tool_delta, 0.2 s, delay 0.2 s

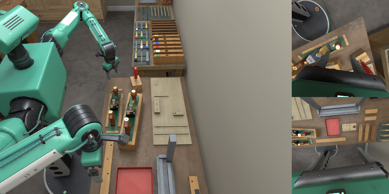R -152 593 251, 0 100 0, 12 0 -99, 110. L -234 910 994, 0 100 0, 56 -1 83, 68. Base. Camera 1116, -1 76 65, 100 1 0

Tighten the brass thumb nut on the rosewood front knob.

R500500500 L507510429500500500521 B500500500
